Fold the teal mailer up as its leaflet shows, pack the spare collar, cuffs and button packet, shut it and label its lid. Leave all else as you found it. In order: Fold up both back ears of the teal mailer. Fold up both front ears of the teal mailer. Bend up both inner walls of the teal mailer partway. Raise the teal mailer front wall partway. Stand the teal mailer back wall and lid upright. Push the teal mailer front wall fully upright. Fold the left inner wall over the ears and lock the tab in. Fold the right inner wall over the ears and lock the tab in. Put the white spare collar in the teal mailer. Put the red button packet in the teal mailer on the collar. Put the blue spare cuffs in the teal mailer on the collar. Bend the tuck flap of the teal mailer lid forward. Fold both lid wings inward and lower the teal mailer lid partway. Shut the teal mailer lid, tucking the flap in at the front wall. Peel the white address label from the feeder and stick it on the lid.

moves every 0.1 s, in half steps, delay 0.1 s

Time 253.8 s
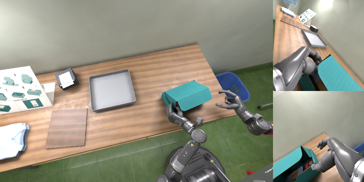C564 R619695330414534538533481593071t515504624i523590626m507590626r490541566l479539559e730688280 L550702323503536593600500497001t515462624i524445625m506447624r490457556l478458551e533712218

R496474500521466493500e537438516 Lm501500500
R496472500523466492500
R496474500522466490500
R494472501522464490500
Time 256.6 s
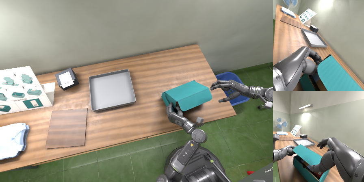C564 R602675328432573494441450564073t515502624i523590626m507591626r490541566l479539559e719622310 L551702324503536593600500497001t515462624i524445625m507446624r490457556l478458551e533712218

R439492498507522459500e372376526
R442496498505522460500e369394512
R442492498506522462500e368410501
R441492497504522463500e366422491
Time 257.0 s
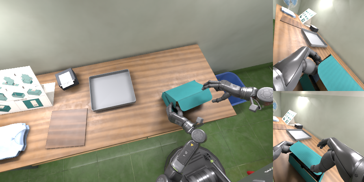C564 R591675328453588506440463571073t515502624i523590626m507591626r490541566l479539559e693600313 L550702324503536593600500497001t516462624i523445625m506446624r490457556l478458551e533712218

R444492495504520466500e379440485
R462496494503514477500e421468490
R485498497501506490500 Lt499494498m500502499
hold
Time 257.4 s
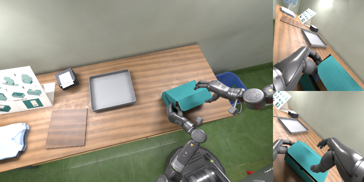C564 R582674328473595514442472576073t515502624i523590626m507591626r490541566l479539559e676593311 L550702323503536593600500497002t516462624i523446625m506446624r490457556l478458551e533712218

hold
hold
hold
R499500498
hold
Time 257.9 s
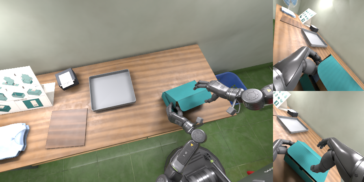C564 R583674328473595513442473576073t515502624i523590626m507591626r490541566l479539559e676593311 L550702324503536593600500497001t516462624i523446625m506447624r490457556l478458551e533712218

R499500498
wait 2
Lt498494498i500505498
hold
R496508500494500494500
R484524504487502485500e468504504
R476538507481502479500e456514511
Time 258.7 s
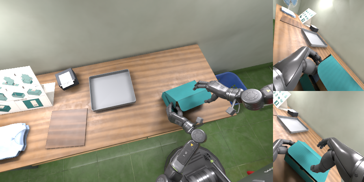C564 R582675328475596511441476577073t515502624i523590626m507591626r490541566l479539559e673593311 L550702324503536593600500497001t516462624i524445625m506447624r490457556l478458551e533712218

R474544508479502480500e457526517
R481540506485502486500e469536522
R489536509492502493500e488546527
R494532510e499546526
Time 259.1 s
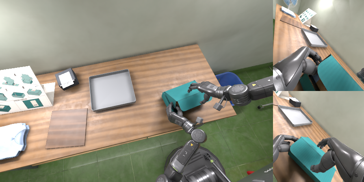C564 R578684329487599500440493580073t515502624i523590626m507591626r490541566l479539559e667599315 L550702324503536593600500497001t516462624i524446625m506447624r490457556l478458551e533712218

R498532513500500500500e497538520
R498524508 Lt499497499i499502499
R500512504 Lt500501500i500501500m500501500
Rt499501500 Li500499500m500499500
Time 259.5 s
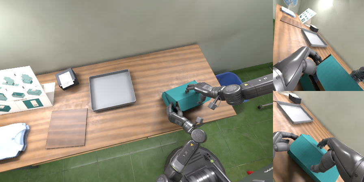C564 R577690331488599499440493580073t515502624i523591626m507591626r490541566l479539559e667605318 L550702324503536593600500497002t516463624i524445625m506447624r490457556l478458551e533712218

R502500499 Lt500502500i500498500m500498500
Lt500502500i500497500m500497500
Lt500503500i500497500m500496500
Lt500509500i500491500m500490500r500501504l500501503
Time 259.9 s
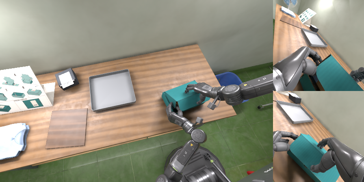C564 R577690331488599499440493580073t515502624i523591626m507591626r490541566l479539559e667605318 L550703324503536593600500497005t516465624i524444625m506445624r490457556l478458551e533712218

Lt500511500m500491501
Lt500511500i500493500m500493501r500502507l501502506
Ri501500500 Lt500508500m500497501l500501503
Rt500502501 L505498488r500500503l500500503
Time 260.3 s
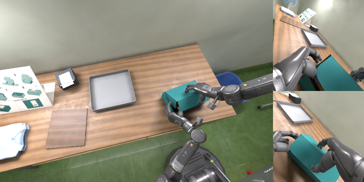C564 R577690331488599499440493580074t514502624i523591626m507591626r490541566l479539559e667605318 L550703324503536593600500496026t515476624i524435625m506435625r490459561l478460555e532712218

L511498471500502500500r500500502l500500502
L515500457503504501500t500501500m500499500r500500502
Rt500501500 L516500452503506501500t500497501
Rt501505500i499498500m500497500r500500499 L515502453t500495500r500500502l501500501e486498459
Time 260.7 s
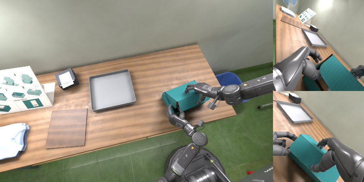C564 R577690331488599499440493580073t514503625i524591625m507591626r490541566l479539559e667605318 L552703318505535594600500495030t515479624i524434625m506434625r490459565l478460558e532713211

Rt501507500i499496500r500500497l500500497 L512500456500506500500t500495500r500501501
Rt501506500m500497499 L510498460500506500500t500496500l501500501
Rt500506500i500496500m500497499r500500497 L508498461502506499500
Rt500504500m500497500r500500497l501500498 L494496464500506500500t500500501l500501501
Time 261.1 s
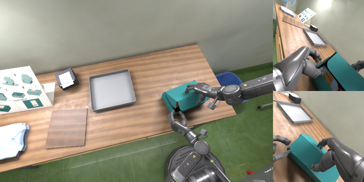C564 R577690331488599499440493580068t515506625i524589625m507588625r490540563l479539557e667605318 L555703309509535593600500491025t515473624i524434625m506434625r490460566l479460559e529712204

Rt499502500l500501498 L469492469498510501500t500496499i499502500m500503499r500500499l500501500
Rt499501500m500498500r500501498 L450488476496516505500t500499500i500501500m500501500r500499500l500501501e423448456
Rt499500500i500498500m500499500r500501500 L447482484496524509500e408426455
Rr500500501l500500501 L457480492499530514500i500499500r500500501e410416459
